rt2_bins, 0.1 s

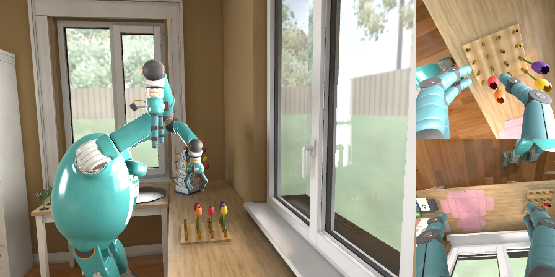R 288 -418 557, 0 0 -100, 0 100 0, 126, tips 0 -75 146, 12 74 147, -12 74 147. L 444 77 244, 0 9 -100, 92 -39 -3, 46, tips 0 32 145, 12 -31 146, -12 -31 147. Base. Camera 366 -1341 656, 10 99 -10, 99 -11 -2

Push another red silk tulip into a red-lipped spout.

0 128 128 128 128 128 128 0 128 128 128 128 128 128 128 128 128 129 115 123 124 128 121 161 128 128 128 128 128 128 128 128 128 128 128 128
